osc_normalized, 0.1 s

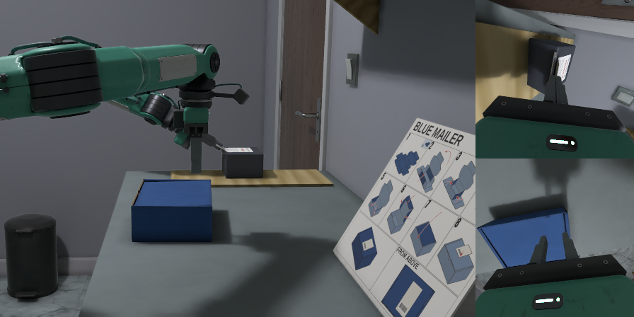R 652 -78 1011, 0 -1 -100, -6 -100 1, 30. L 743 483 960, 86 1 -50, 50 1 86, 0. Base. Camera 595 -1290 1255, 11 98 -19, 99 -11 2

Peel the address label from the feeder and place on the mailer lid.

[-0.006, 0.005, -0.001, 0.000, 0.000, 0.000, 0.45, 0.000, 0.000, 0.043, 0.000, 0.000, 0.000, 1.00, 0.000, 0.000, 0.000]
